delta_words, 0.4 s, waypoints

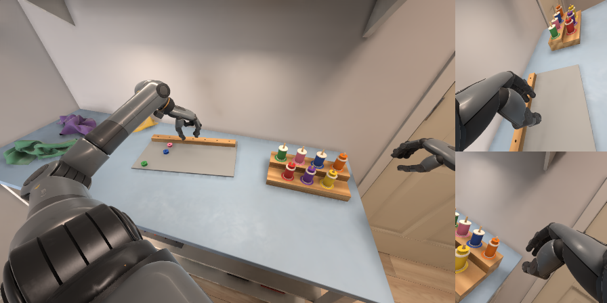R 526 368 396, -18 87 47, 7 -46 88, 23, tips 17 27 123, 25 66 125, 6 66 125, -14 67 121. L -157 421 608, 1 100 -1, -89 0 -46, 35, tips 16 -21 124, 26 -73 125, 6 -73 125, -13 -40 67. Base. Head 41 40. Camera 548, 0 64 77, 100 0 0

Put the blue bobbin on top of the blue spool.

R right 0 open 1t500500500i500500500m500500500r499500500 L left 111 down 37 away 25 cw 1 tipleft 1 open 1t500501500i500500500m500500500r500500500 B500500500 E500500
